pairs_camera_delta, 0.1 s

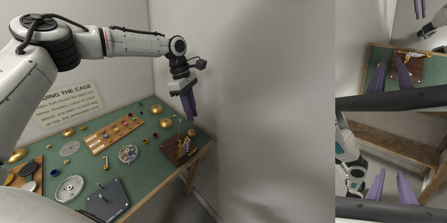R 212 496 434, -78 7 63, 49 -56 67, 30. L 102 18 489, 31 85 42, -56 52 -64, 24. Base. Camera 1361, 0 -77 -64

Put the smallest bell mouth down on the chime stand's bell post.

R: position x=+0 y=+0 z=+0 | L: position x=+21 y=+12 z=+61 rotation rx=+1.5 ry=-9.4 rz=-5.1 grip=+3 | base forward=+0 left=+0 turn_left=+0.0
